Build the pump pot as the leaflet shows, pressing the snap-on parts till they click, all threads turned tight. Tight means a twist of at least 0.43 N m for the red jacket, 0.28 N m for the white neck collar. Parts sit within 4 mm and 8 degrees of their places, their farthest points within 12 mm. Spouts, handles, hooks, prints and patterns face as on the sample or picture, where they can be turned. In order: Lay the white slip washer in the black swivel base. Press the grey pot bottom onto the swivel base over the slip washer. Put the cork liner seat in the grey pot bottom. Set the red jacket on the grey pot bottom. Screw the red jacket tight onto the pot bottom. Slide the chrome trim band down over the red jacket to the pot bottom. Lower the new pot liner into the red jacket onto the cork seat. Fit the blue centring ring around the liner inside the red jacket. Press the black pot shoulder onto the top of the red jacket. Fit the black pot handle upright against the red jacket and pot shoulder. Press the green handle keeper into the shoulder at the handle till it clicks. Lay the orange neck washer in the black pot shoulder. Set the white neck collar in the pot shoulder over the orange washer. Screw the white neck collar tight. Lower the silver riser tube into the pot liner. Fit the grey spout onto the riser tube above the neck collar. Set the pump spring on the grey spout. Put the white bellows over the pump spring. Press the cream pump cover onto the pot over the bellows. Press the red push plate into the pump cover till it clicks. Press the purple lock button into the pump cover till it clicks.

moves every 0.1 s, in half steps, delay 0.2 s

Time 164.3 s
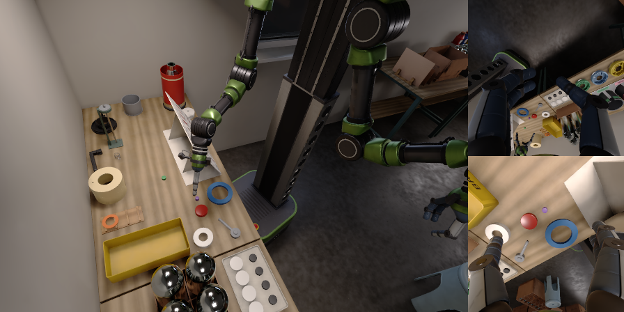C548 R487719410500600500511500599126t500421643i512578645m488578645e524649504 L657649332500600500474500403032t500525645i512476646m488476646e620644405

R589526546500478500500
R566520540500484500500
R539512528500490500500
hold
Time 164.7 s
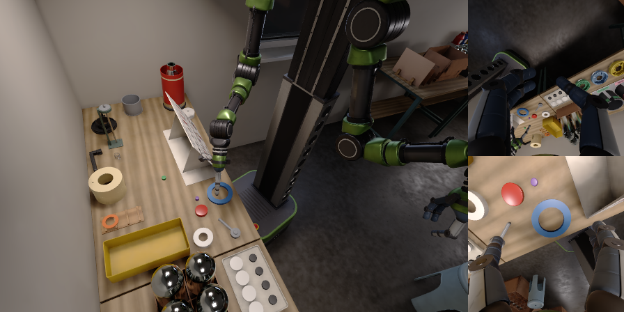C548 R505724417500600500496500600126t500421643i512578645m488578645e529650514 L657649332500600500474500403032t500525645i512476646m488476646e620644405

R507500507
hold
hold
hold
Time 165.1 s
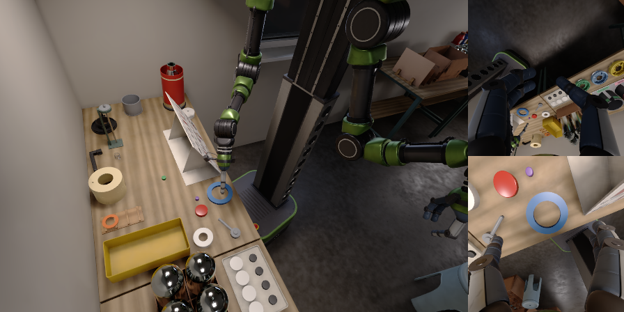C548 R509725419500600500493500600126t500421643i512578645m488578645e531650518 L657649332500600500474500403032t500525645i512476646m488476646e620644405

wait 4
R501504504 L500502502
R501514504e500516500 L501514504e500516500
R501532504e500534500 L501530504e500534500
R500550502e500550498 L499548504e498550502
R500564502e499554496 L500562502e497556505
R498562502e499554496 L500562502e497556505
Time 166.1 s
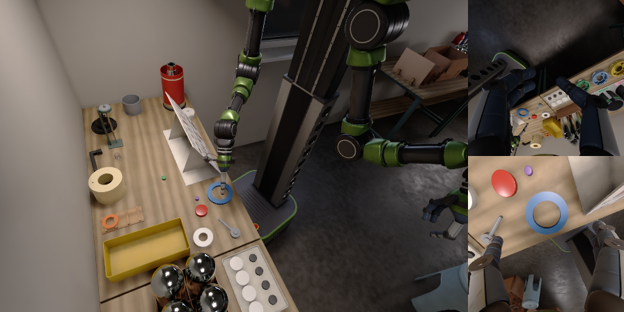C548 R509727419500600500493500600126t500421643i512578645m488578645e531652518 L657651332500600500474500403032t500525645i512476646m488476646e620646405

R498558502e500554498 L500560502e498554502
R498554502e500554498 L500554502e498554502
R500552502e500554500 L501552504e500554500
R500552502e500554500 L501550504e500554500
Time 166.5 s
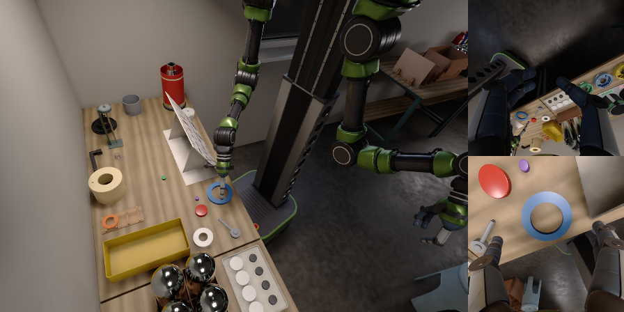C548 R509737419500600500493500600126t500421643i512578645m488578645e530660517 L657661332500600500474500403032t500525645i512476646m488476646e620655405

R500548502e500554500 L501546504e502554498
R500538502e500554502 L500536502e505550493
R500522502
hold
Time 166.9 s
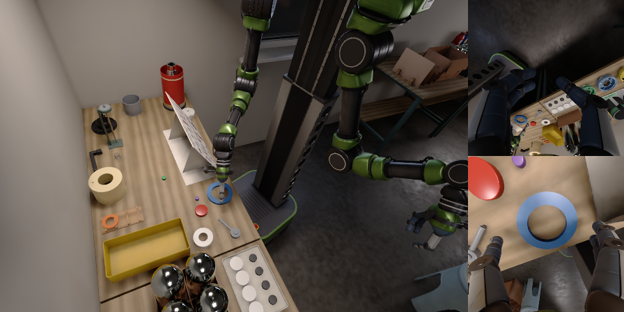C548 R509745419500600500493500600126t500421643i512578645m488578645e530669517 L657669332500600500474500403032t500525645i512476646m488476646e620664405

hold
L499500504
hold
hold
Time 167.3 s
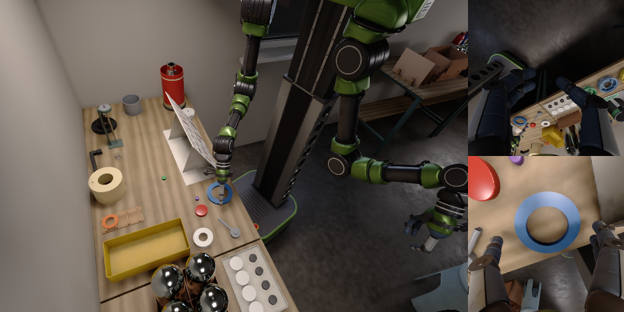C548 R509749419500600500493500600126t500421643i512578645m488578645e531674518 L657672332500600500474500403032t500525645i512476646m488476646e621668404

R500502502
R500518502
R501534504
R501542504
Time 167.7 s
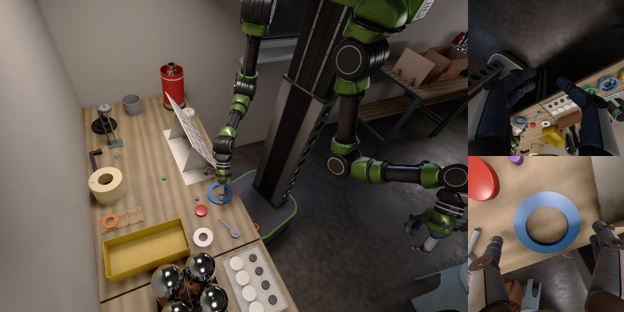C548 R509749419500600500493500600126t500421643i512578645m488578645e531674518 L657673332500600500474500403032t500525645i512476646m488476646e620668405

R500540502
R500526502
R500514502
hold
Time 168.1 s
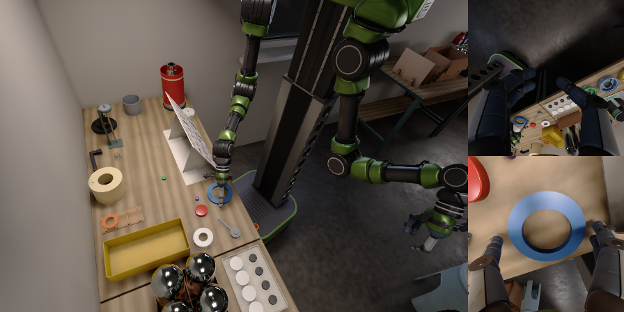C548 R509755419500600500493500600126t500421643i512578645m488578645e530674516 L657673332500600500474500403032t500525645i512476646m488476646e620668405

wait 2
Rt500503502i500495502m500496502
Rt500504502i500494502m500495502
Rt500504502m500495502
Rt500505501i500496501m500496501
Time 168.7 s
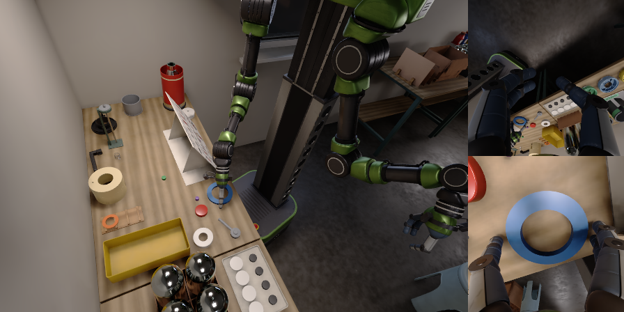C548 R509757419500600500493500600126t500421643i512577645m488577645e530674516 L657673332500600500474500403032t500525645i512476646m488476646e620668405

Rt500505500i500494500m500494500
Rt500506500
Rt500505500i500495500m500495500
Rt500501500i500501500m500495500
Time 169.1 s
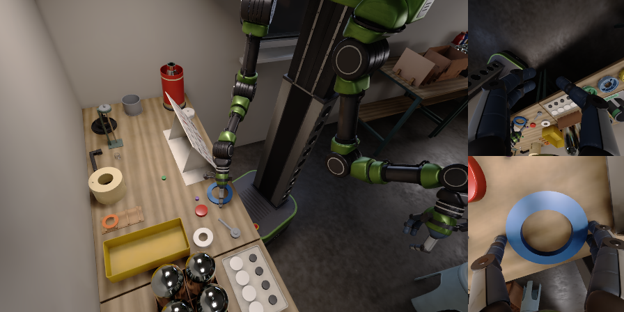C548 R509757419500600500493500600126t500427645i512571647m488571647e530674516 L657673332500600500474500403032t500525645i512476646m488476646e620668405

Rt500504502i500497501m500497501
Rt500509503i500493502m500494502
Rt500514504i500489503m500491503
Rm500490503
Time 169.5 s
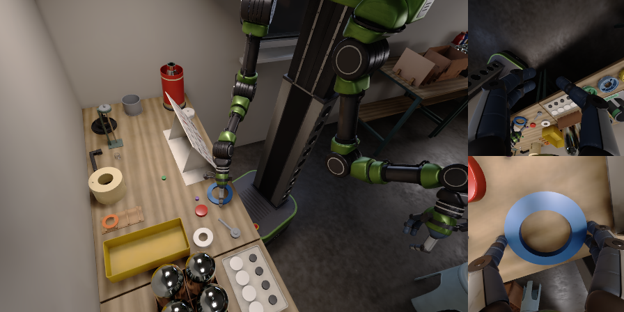C548 R509757419500600500493500600122t500429645i512569646m488567646e530674516 L657673332500600500474500403032t500525645i512476646m488476646e620668405

R500494502i500490502
R498472500m500490502
R491444497500502500500
R469426487502510500500
R443420477502518500500
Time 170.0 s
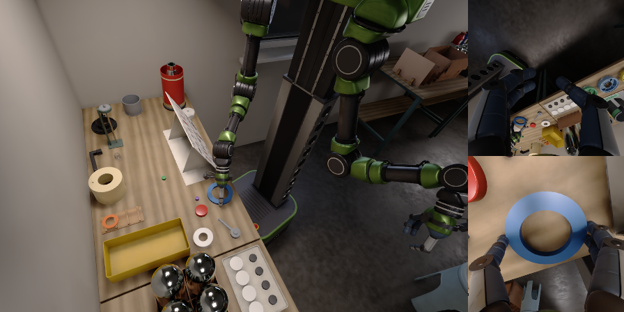C548 R509756419500600500493500600119t500431646i512567647m488567647e530674516 L657673332500600500474500403032t500525645i512476646m488476646e620668405

R413422466502524500500
R392424461500526502500
R380430461500528502500
R373436467498530502500
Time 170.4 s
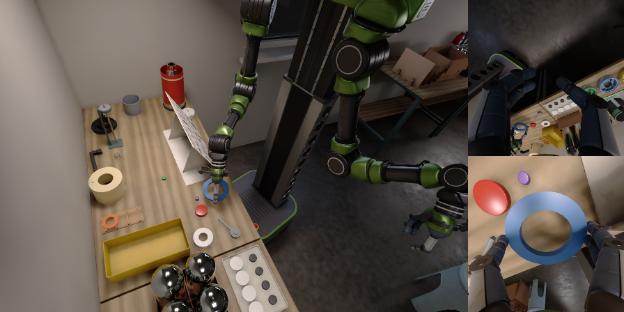C548 R501743416500600501501499600119t500431646i512567647m488567647e529674514 L657673332500600500474500403032t500525645i512476646m488476646e620668405

R369440480498530502500
R365444494498530502500
R367446516498530502500
R371448538498530502500
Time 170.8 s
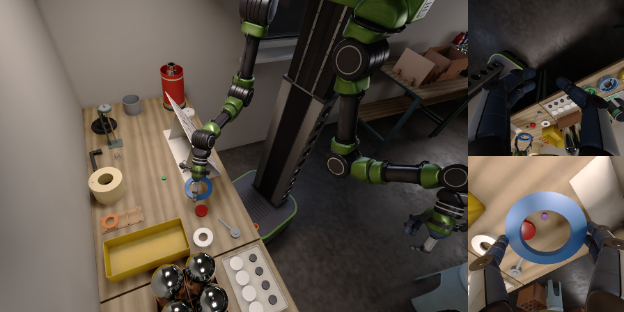C548 R484734410500600500515500599119t500431646i512567647m488567647e524673504 L657673332500600500474500403032t500525645i512476646m488476646e620668405

R381450565498530500500
R393450587500532500500
R406452603502532498500
R415452612502530498500
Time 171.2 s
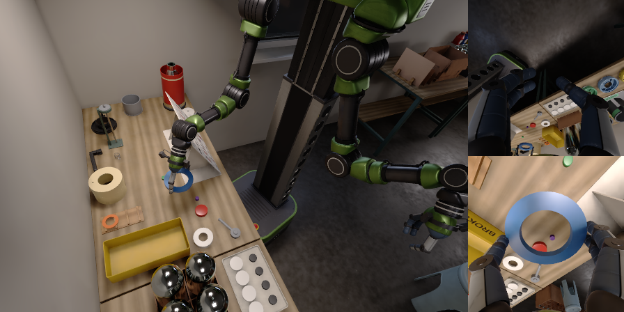C548 R462725413499600499532501595119t500431646i512567647m488567647e518672500 L657673332500600500474500403032t500525645i512476646m488476646e620668405

R423454619502530498500
R425454622502530500500
R430454623502530500500
R432454625502530500500
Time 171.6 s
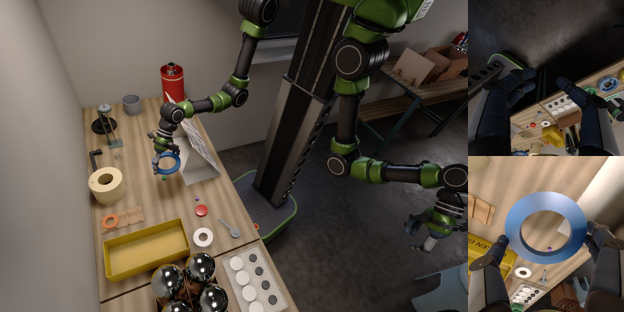C548 R445716431501600499550500587119t500431646i512567647m488567647e517672504 L657673332500600500474500403032t500525645i512476646m488476646e620668405

R434454627502530500500
R437452628502530500500
R439452628502530500500
R440450628502530500500
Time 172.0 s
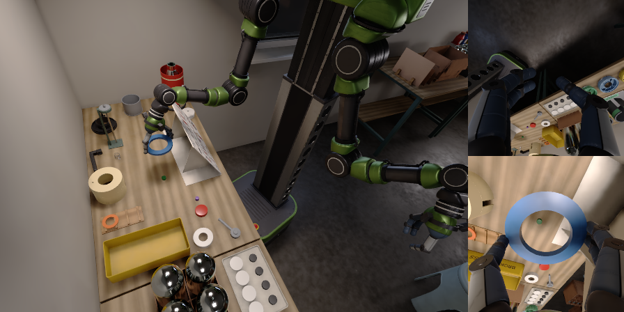C548 R433709451501600500564499577119t500431646i512567647m488567647e516673507 L657673332500600500474500403032t500525645i512476646m488476646e620668405

R443452629502532500500
R443450629502532502500
R445450631502530502500
R449450630502530502500
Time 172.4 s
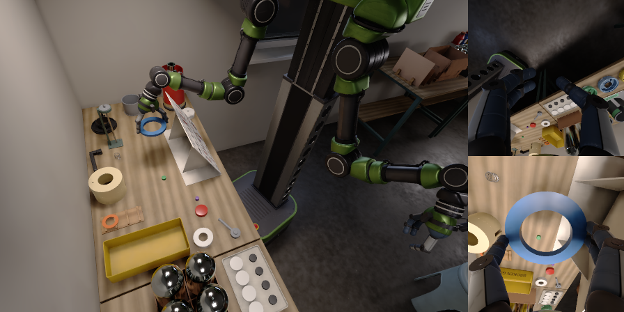C548 R423701472502600500576499565119t500431646i512567647m488567647e513672509 L657673332500600500474500403032t500525645i512476646m488476646e620668405

R451450632502530500500
R456452633500532502500
R460452637500530502500
R469454639500530502500
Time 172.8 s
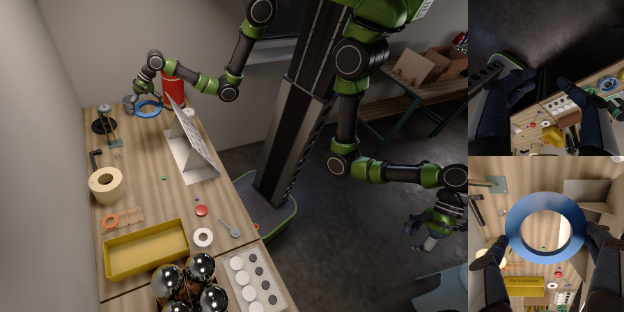C548 R414693493501600500587499550119t500431646i512567647m488567647e507671512 L657673332500600500474500403032t500525645i512476646m488476646e620668404

R477456642502530500500
R492462643502530500500
R504470645502530500500
R518476645502530500500
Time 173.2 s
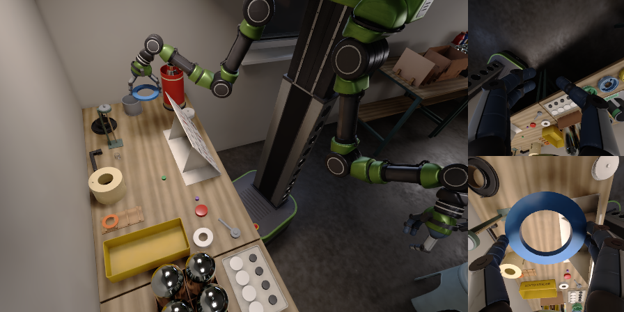C548 R408686516501600500594500534119t500431646i512567647m488567647e501669517 L657672332500600500474500403032t500525645i512476646m488476646e620668404

R529478645500530500500
R535480644500530500500
R540484643502530500500
R544486643502530500500
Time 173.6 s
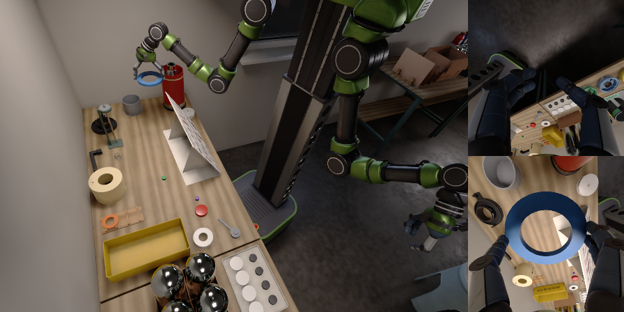C548 R410681539501600500598499518119t500431646i512567647m488567647e499668523 L657672332500600500474500403032t500525645i512476646m488476646e620668405

R546488642502530500500
R548492640502530500500
R547500632502530500500
R544508618502528502500
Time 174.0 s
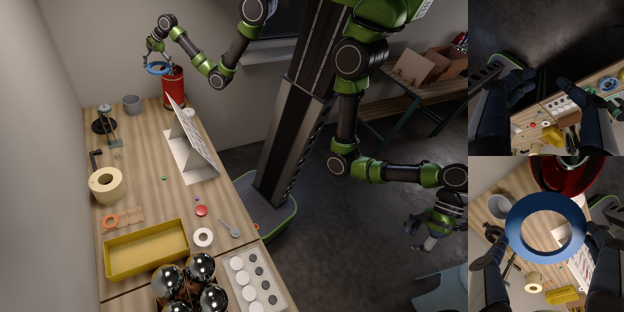C548 R416679563501600500600499501119t500431646i512567647m488567647e500668530 L657672332500600500474500403032t500525645i512476646m488476646e620668404

R538518595500526502500
R528524568500522500500
R517520540500514500500
R509512519
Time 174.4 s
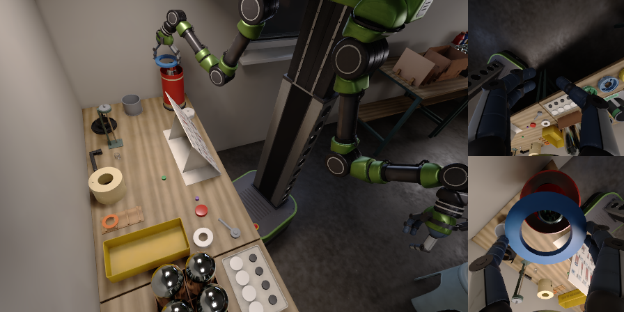C548 R423680583500600500599500484119t500431646i512567647m488567647e501667536 L657672332500600500474500403032t500525645i512476646m488476646e620668404

hold
hold
hold
hold
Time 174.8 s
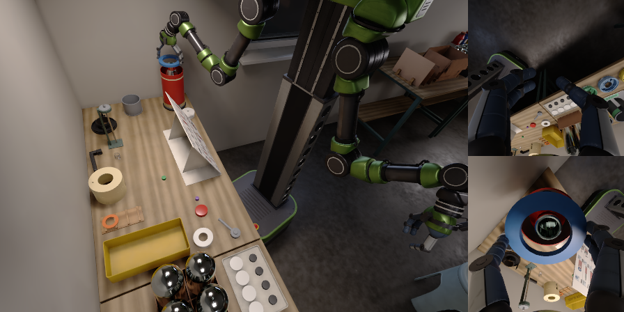C548 R426682588500600500598500478119t500431646i512567647m488567647e502667537 L657672332500600500474500403032t500525645i512476646m488476646e620668404

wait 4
R506522501
R508544501
R510560500
R506558501
R504542501
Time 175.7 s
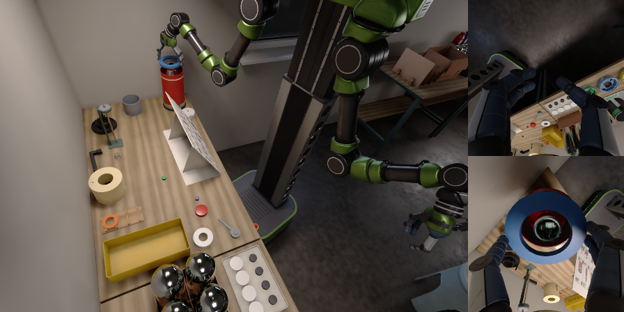C548 R426685588500600500598500478119t500431646i512567647m488567647e504668536 L657672332500600500474500403032t500525645i512476646m488476646e620668405

R500522502
hold
hold
hold
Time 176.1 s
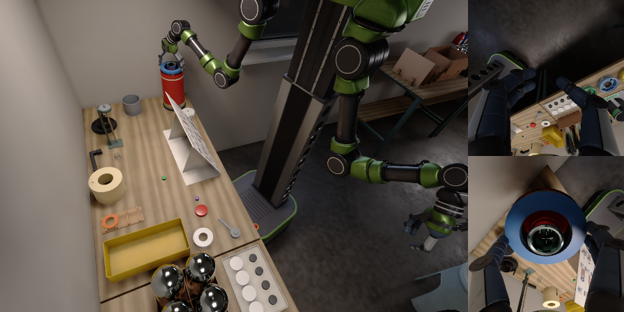C548 R427693588500600500598500478119t500431646i512567647m488567647e506669534 L657672332500600500474500403032t500525645i512476646m488476646e620668405

hold
R502500500
R502504502
R502508502
R500510502
R500510502
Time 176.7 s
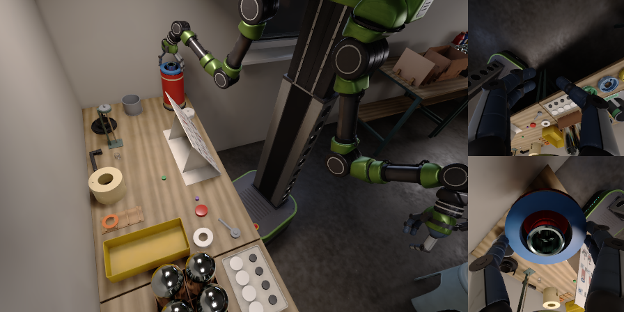C548 R427694588500600500598500478119t500431646i512567647m488567647e506669534 L657672332500600500474500403032t500525645i512476646m488476646e620668405

R500508500
hold
R502502500
hold
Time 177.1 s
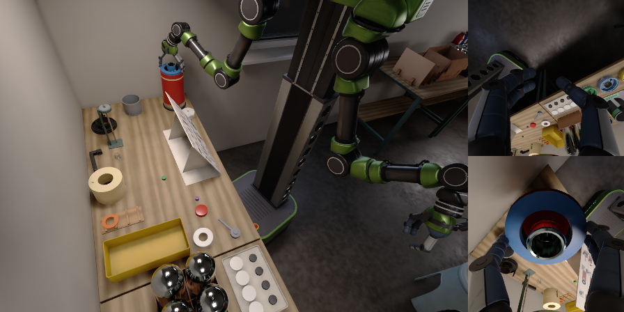C548 R427695588500600500598500478119t500431646i512567647m488567647e507669533 L657672332500600500474500403032t500525645i512476646m488476646e620668405

hold
Rt500507502i500493502m500493502
Rt500502500i500498500m500498500
Rt500499500i500501500m500501500
R500496500t500498500i500503500m500503500
R500480500t500497500i500504500m500504500
R500464500t500496500i500505500m500505500
R502454502
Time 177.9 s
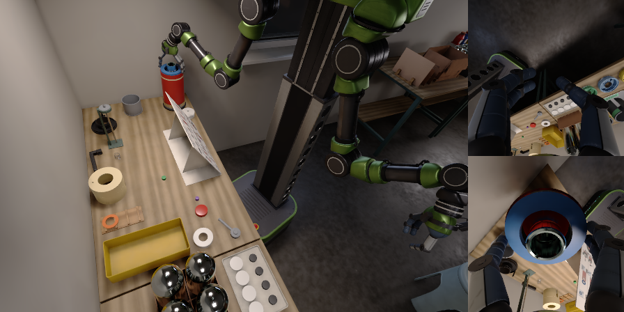C548 R427695588500600500598500478124t500428645i512570646m488570646e507669533 L657672332500600500474500403032t500525645i512476646m488476646e620668405

R502456502
R502470502
hold
hold
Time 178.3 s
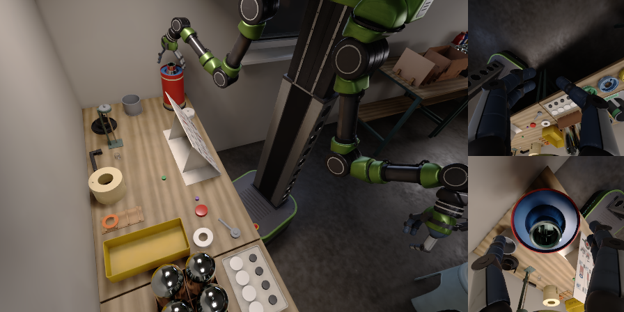C548 R427688588500600500598500478126t500425645i512574646m488574646e505668535 L657672332500600500474500403032t500525645i512476646m488476646e620668405

hold
hold
R494500477499488496500t500509500i500491500m500491500
R487502449497478492500t500513500i500487500m500487500
R480506418496464489500t500512500i500488500m500488500
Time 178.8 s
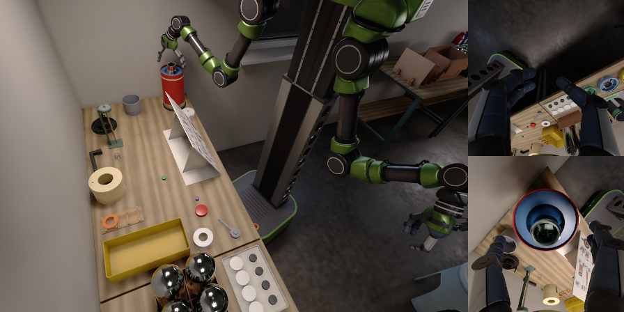C548 R427687587500600500598500479126t500425645i512574646m488574646e505668535 L657672332500600500474500403032t500525645i512476646m488476646e620668405

R477510400494458487500t500512500i500489500m500489500
R473518389494452487500t500512500i500488500m500488500
R471524389494450487500t500502500i500498500m500498500
R471530401494452491500t500506501i500495501m500495501
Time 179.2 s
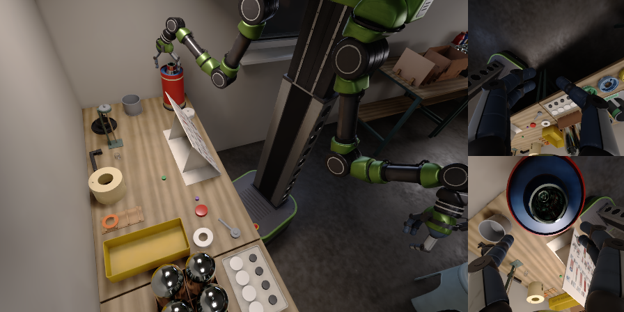C548 R424688574507600499600493498101t500440646i512559647m488559647e503668533 L657672332500600500474500403032t500525645i512476646m488476646e620668405

R472534418493456493500t500504500i500496500m500496500
R477534437493464497500i500495500m500496500
R482532454496472499500t500501499i500499499m500499499
R489522473t500502500i500499500m500499500
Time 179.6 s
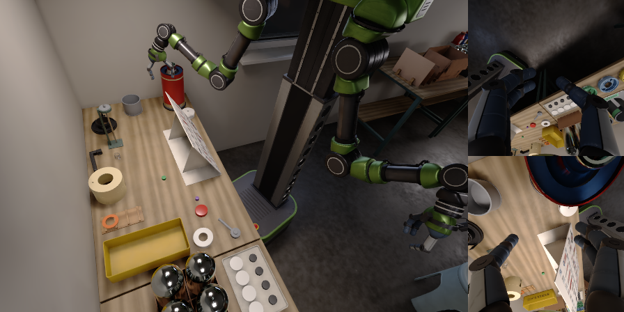C548 R419693558513599498596488525088t500447646i512552647m488552647e501668529 L657672332500600500474500403032t500525645i512476646m488476646e620668404

R496512487498492500500t500507500i500495500m500494500
R500504498t500503500i500498500m500498500
Rt500499500i500499500
Ri500502500m500502500
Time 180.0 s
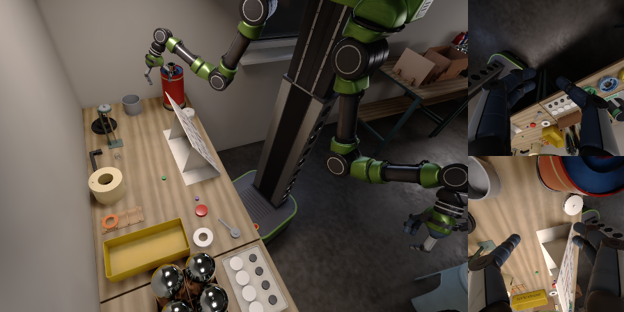C548 R417697554513599498593488534084t500450646i512550647m488550647e500668528 L657672332500600500474500403032t500525645i512476646m488476646e620668405

R500498502
Ri500501500
hold
B503493505
B509482513
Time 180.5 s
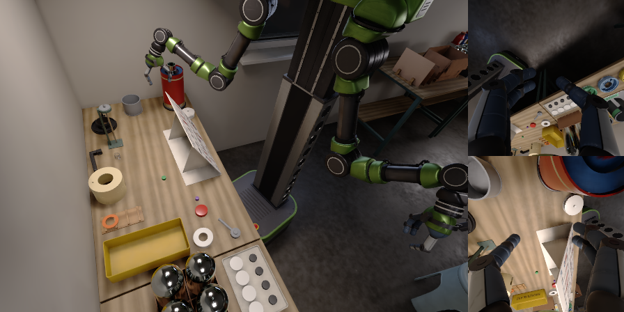C548 R417697554513599498593488534084t500449646i512550647m488550647e500668528 L657672332500600500474500403032t500525645i512476646m488476646e620668405

B515469521
B520459528
B524451534
B527446538
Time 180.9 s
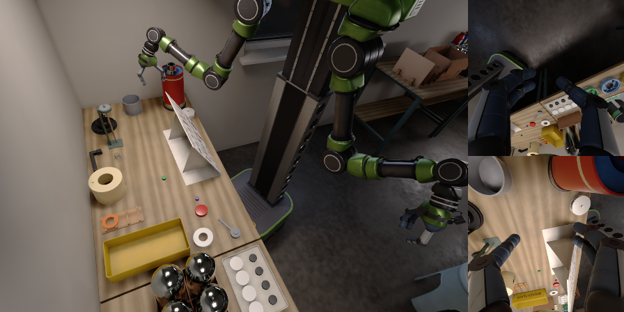C548 R406696550513599499592489538084t500449646i512550647m488550647e492668528 L656673339499600501478500402032t500525645i512476646m488476646e616668409

B528445539
B527447537
B524452534
B520460528
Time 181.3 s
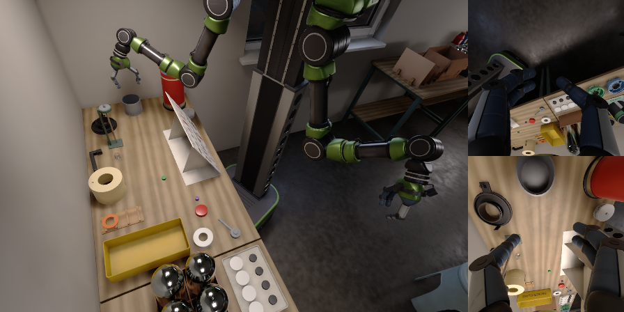C548 R374697540514599500587488549084t500449646i512550647m488550647e464668528 L646672359500600500489500401032t500525645i512476646m488476646e601668423

B514471521
B508483512
hold
hold
